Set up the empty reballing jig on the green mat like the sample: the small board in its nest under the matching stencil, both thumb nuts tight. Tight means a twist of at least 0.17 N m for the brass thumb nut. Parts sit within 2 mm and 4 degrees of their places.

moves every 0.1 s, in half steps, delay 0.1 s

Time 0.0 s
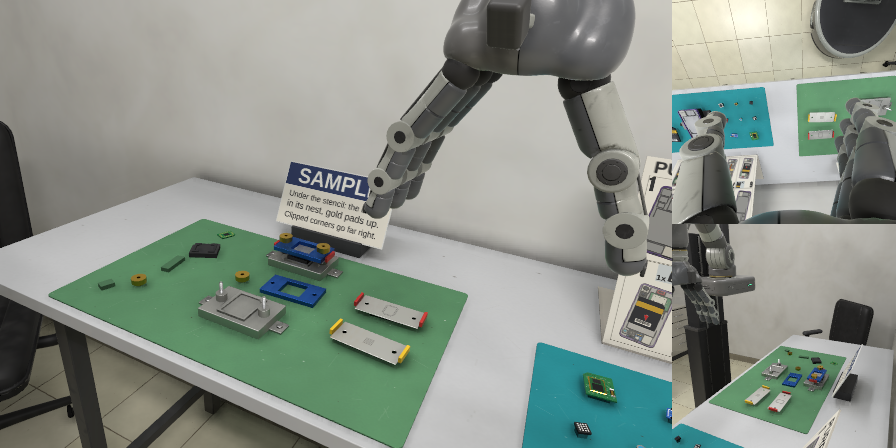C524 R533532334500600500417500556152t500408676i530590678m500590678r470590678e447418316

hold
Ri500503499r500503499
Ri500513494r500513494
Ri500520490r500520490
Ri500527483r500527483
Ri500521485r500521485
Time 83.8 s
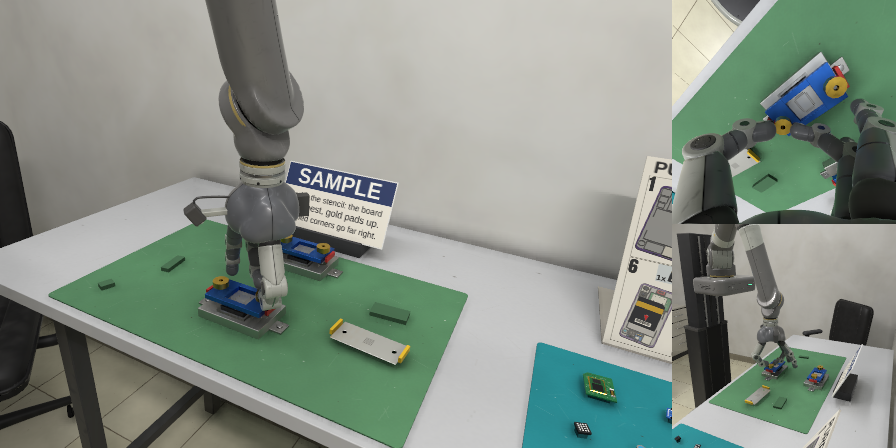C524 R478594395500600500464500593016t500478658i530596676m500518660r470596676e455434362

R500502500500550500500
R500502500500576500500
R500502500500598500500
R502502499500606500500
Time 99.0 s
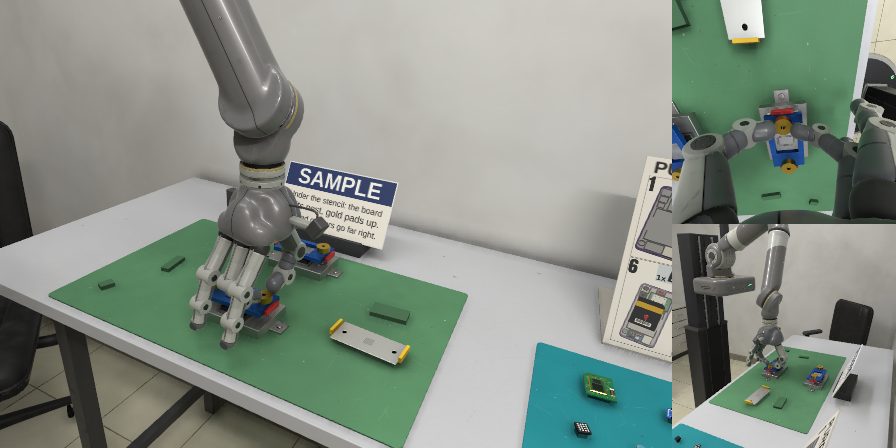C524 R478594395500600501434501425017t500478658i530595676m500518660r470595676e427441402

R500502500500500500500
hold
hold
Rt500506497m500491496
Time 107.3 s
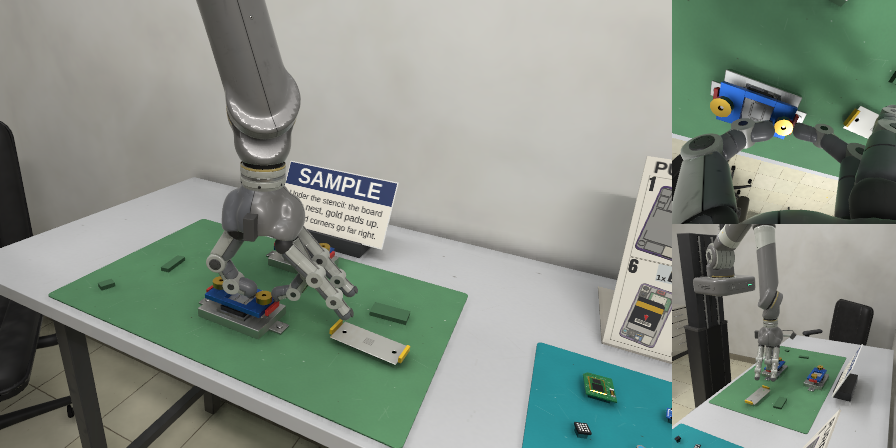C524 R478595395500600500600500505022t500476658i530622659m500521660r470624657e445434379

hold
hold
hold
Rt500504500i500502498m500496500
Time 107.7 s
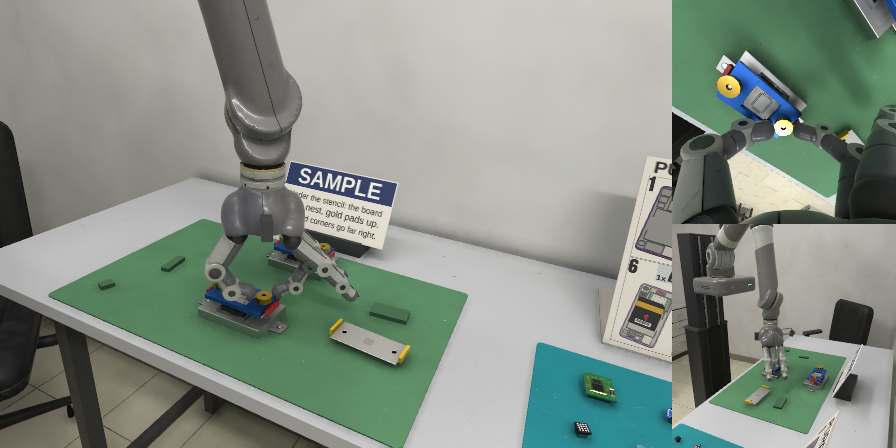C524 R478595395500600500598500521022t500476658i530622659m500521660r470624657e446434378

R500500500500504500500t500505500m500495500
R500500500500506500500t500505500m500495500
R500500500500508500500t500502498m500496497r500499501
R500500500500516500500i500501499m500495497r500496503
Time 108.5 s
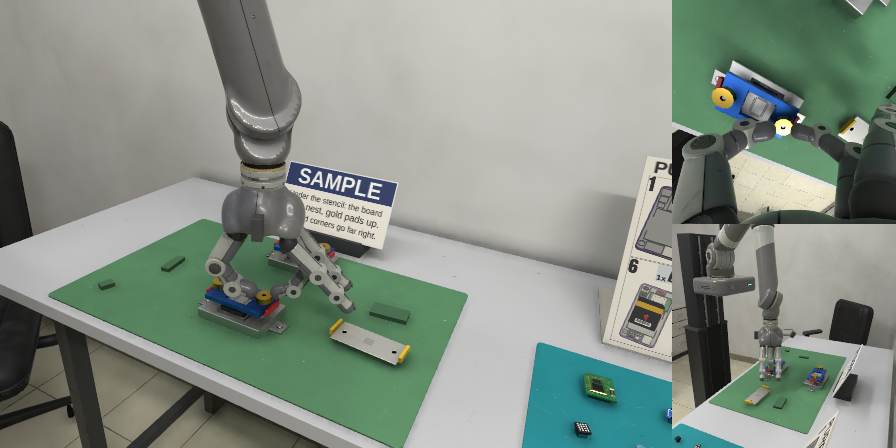C524 R478595395500600500599500486017t500478658i530618663m500518660r470619662e443434382

R499500498500588500500t500505498i500503498m500493497r500502498
R499500498500580500500
R499500498500572500500t500506498i500502498m500492497r500499500
R499500498500566500500t500506497i500499500m500491496r500496503
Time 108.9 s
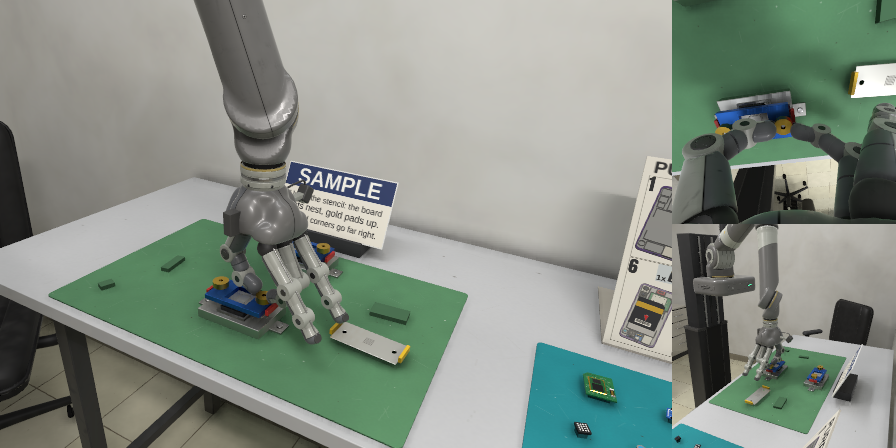C524 R478595395500600500575500434017t500478658i530618663m500518660r470618663e440435385

R499500498500560500500t500507497i500498502m500490496r500493505
R500502500500554500500t500508496i500494504m500489495
R500502500500550500500r500495503
R500502500500544500500m500488494r500496502
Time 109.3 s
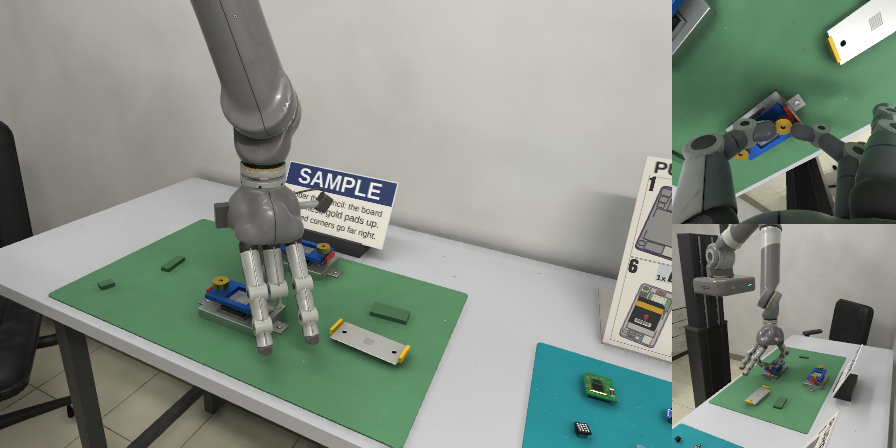C524 R478595395500600500536500407017t500478658i530616665m500518660r470612667e437436390

R500502500500540500500t500509495i500495503m500487494r500497502
R500502500500538500500
R500502500500536500500t500510495i500496503m500485493r500498502
R497502499500534500500
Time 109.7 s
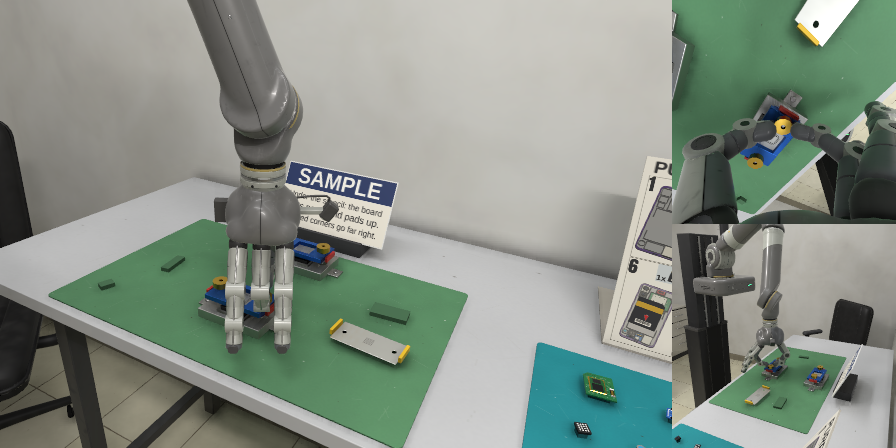C524 R478594395500600500504500400017t500478658i530609669m500518660r470608669e434437394

R497502499500530500500t500511494i500497502m500484492r500497502
R500502500498518501500m500483491
R500502500
Rt500513493i500497501m500482490r500498501
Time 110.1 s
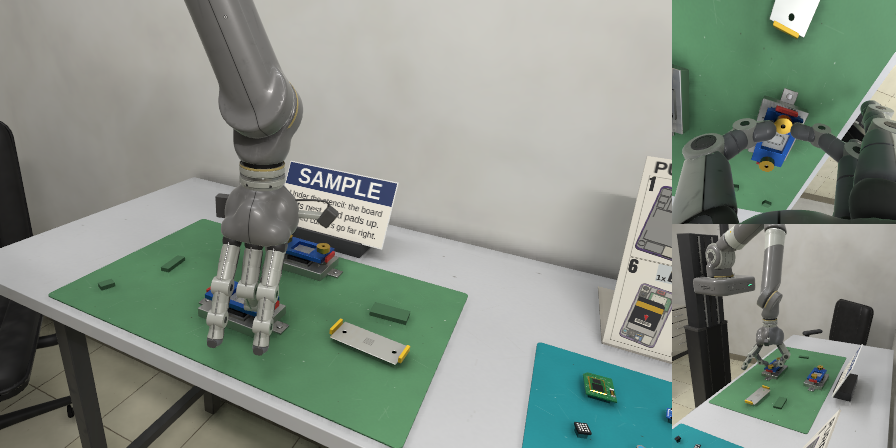C524 R478594395500600500483500402017t500478658i530606671m500518660r470606671e431438396

hold
R500502500500504500500i500496502m500480489r500497502
R500502500500526500500t500514492i500497502r500496502
R500502500500546500500i500497502m500479488
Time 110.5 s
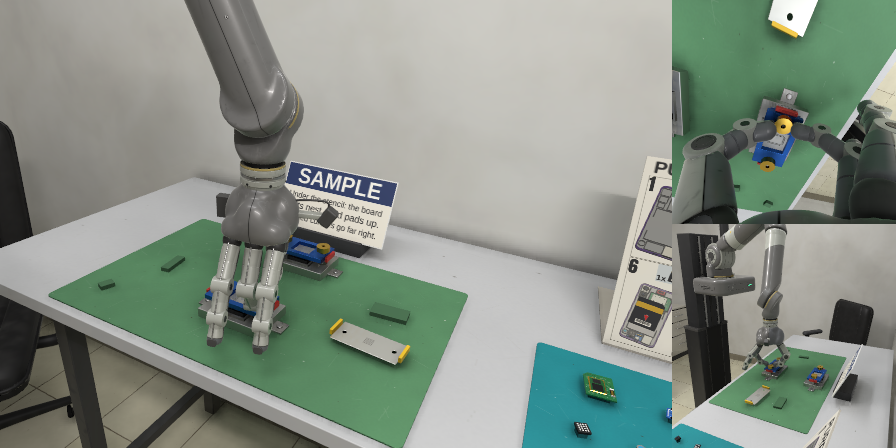C524 R478594395500600500478500402017t500478658i530602673m500518660r470603673e431439397

R500502500500548500500
R497502499500540500500t500515491i500497501m500478487r500497501
R500502500500524500500i500497501m500477487r500496502
hold
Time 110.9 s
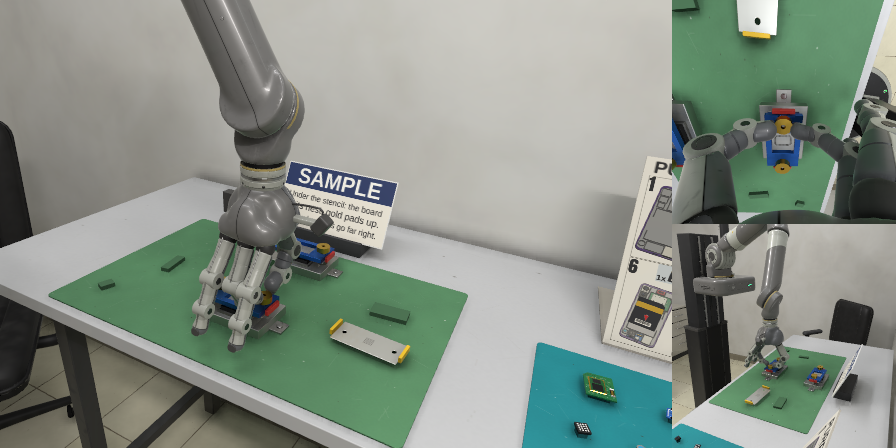C524 R478594395500600500450500413016t500479658i530599674m500518660r470600674e428440400

Ri500498501r500497501
hold
R500502500500504500500
R500502500500514500500
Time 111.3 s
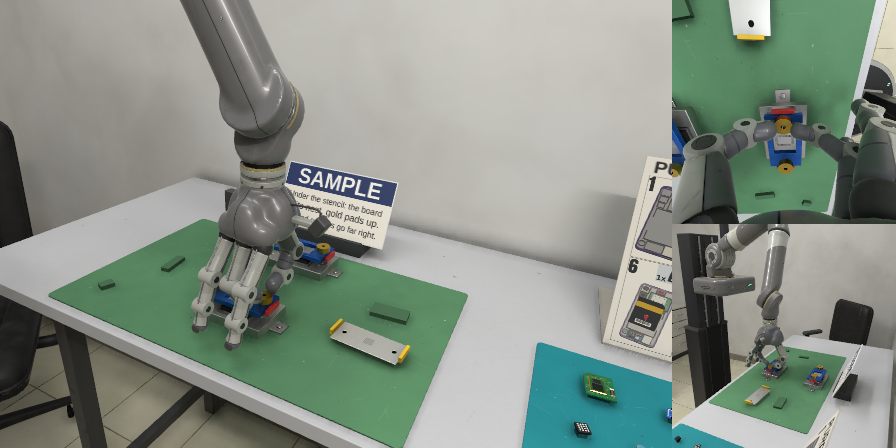C524 R478594395500600500447500415016t500479658i530596676m500518660r470595676e428441400

R500502500500526500500
R500502500500536500500
R498502501500538500500
R498502501498524501500
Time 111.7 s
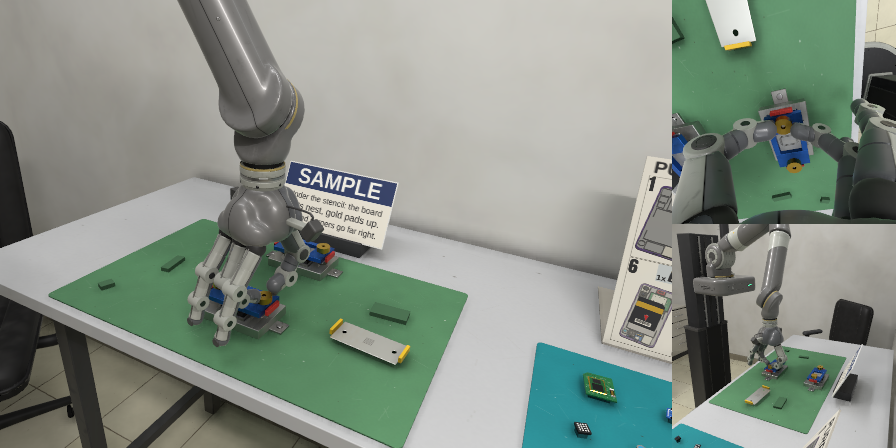C524 R478594395500600501428501431017t500479659i530595676m500518660r470595676e425442403

hold
hold
Rt500512493i500499500m500482490
Rt500504498m500493497
Rt500499500i500501500m500501500
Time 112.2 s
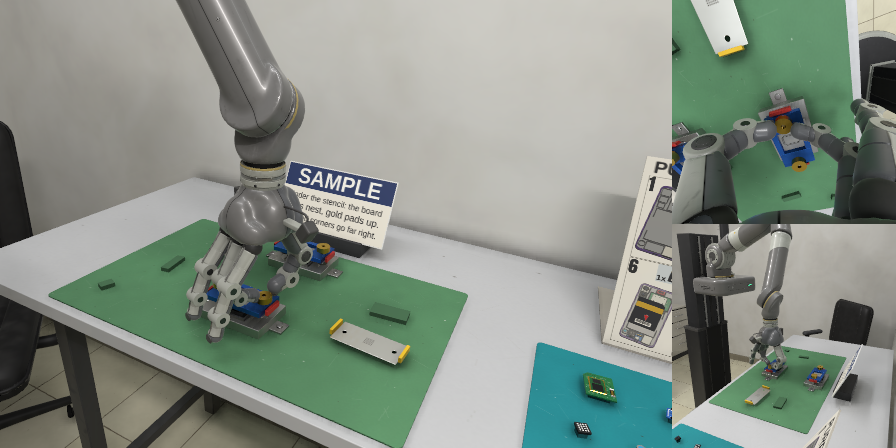C524 R478594395500600500426500433017t500479659i530595676m500518660r470595676e425443404

Rt500498500i500501500m500502500
Rt500496500m500504500
R500500500t500495500m500505500
Rt500488501i500514492m500511500r500514493
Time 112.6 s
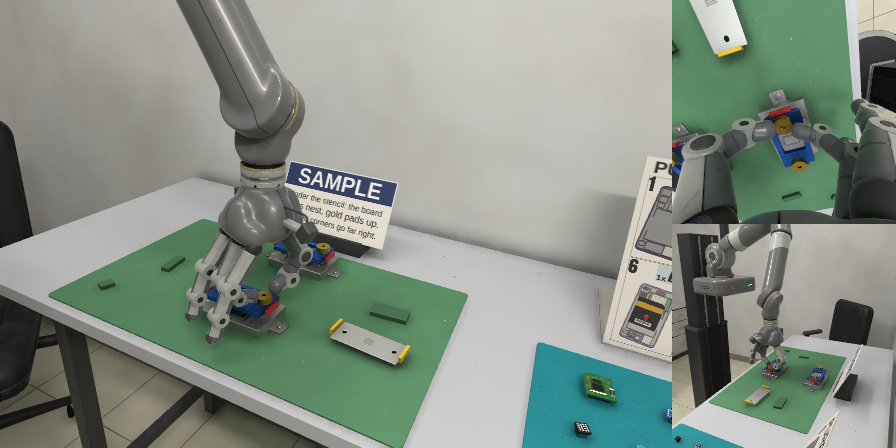C524 R478595395500600500425500433020t500477658i530596676m500520660r470595676e425443404

Rt500485504i500517491m500518507r500517491
Rt500482513i500516490m500523517r500516490
Rt500480516i500515489m500519515r500516489
Ri500512490m500511509r500513491
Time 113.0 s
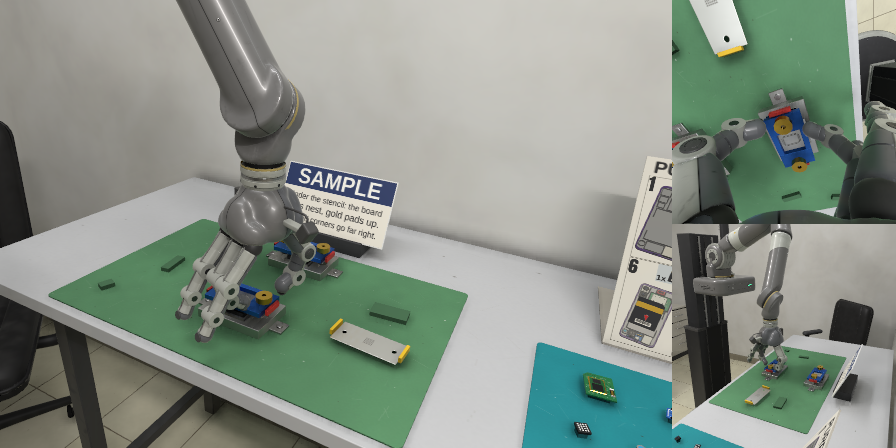C524 R478595395499600500426500433054t500462664i530611667m500539669r470611668e425443404

Ri500509493m500504503r500509493
Ri500505496
Rr500502498
Rt500501499
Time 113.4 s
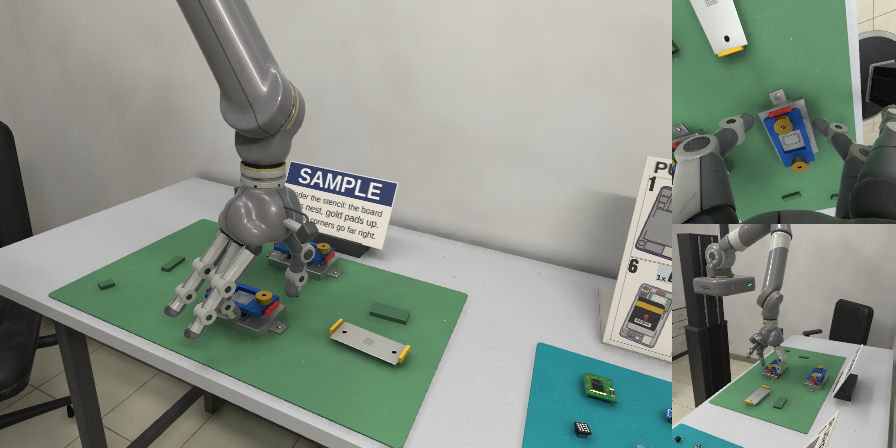C524 R478594395499600500426500433081t500447677i530624657m500551678r470623658e425443404

hold
Rr500503497
hold
R499496498
R499480498
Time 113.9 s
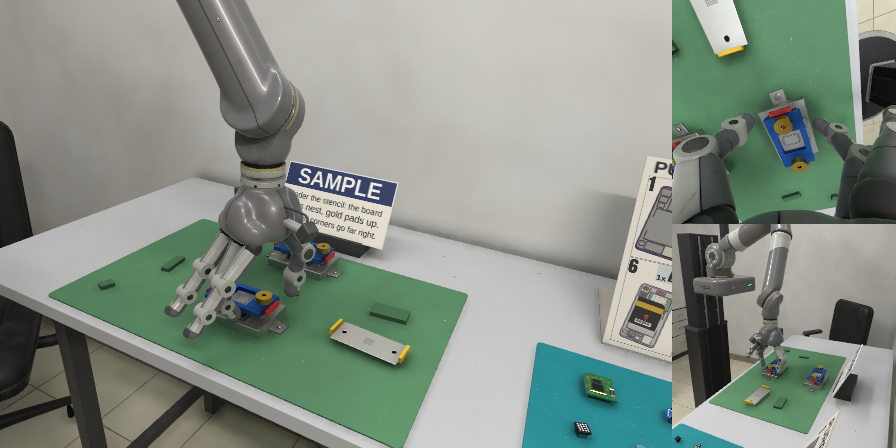C524 R478594395499600500426500433080t500447676i530624657m500551678r470622659e425443404

R500460500
R500440500
R498426497
R491424484
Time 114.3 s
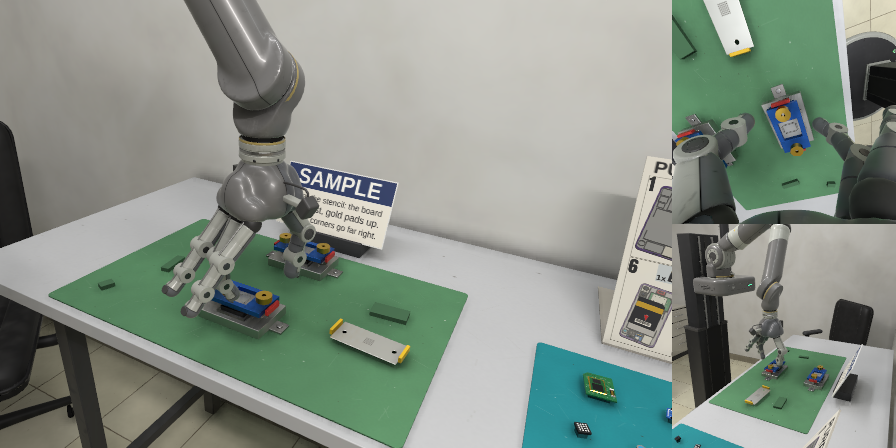C524 R478582394500600500426500433080t500447676i530624657m500550678r470622659e418434401

R486428473500500500500
R484438463
R480450458
R482464464
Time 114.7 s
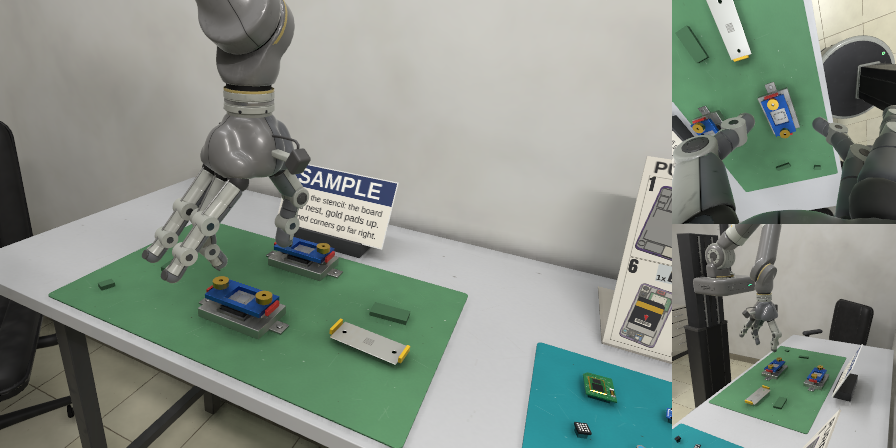C524 R474568387500600501426501433080t500447676i530624657m500550678r470622659e412422394

R487478475
R494490487
hold
hold
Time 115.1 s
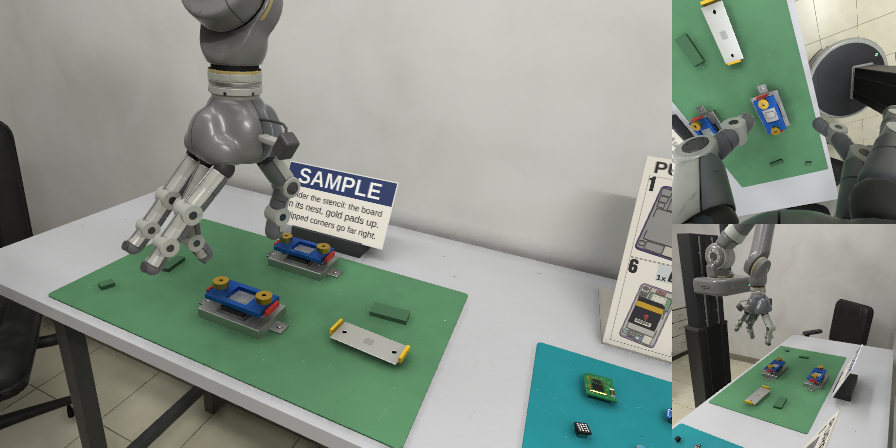C524 R472565383500600500426500433080t500447676i530624657m500550678r470622659e410419391

hold
hold
hold
hold
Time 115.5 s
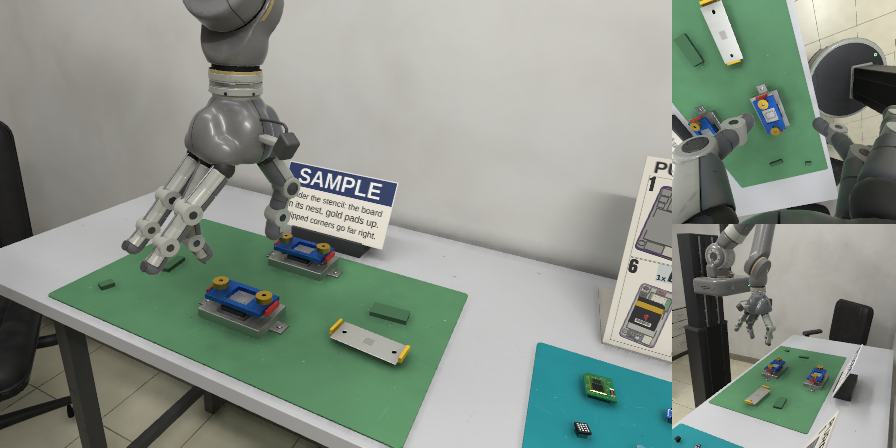C524 R472565383500600500426500433080t500447676i530624657m500550678r470622659e410419392

hold
hold
hold
hold
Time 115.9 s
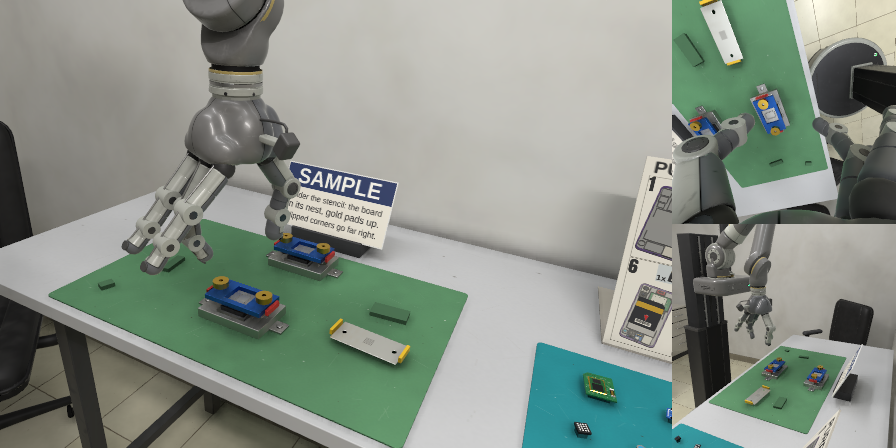C524 R472565383500600500426500433080t500447676i530624657m500550678r470622659e410419392

done
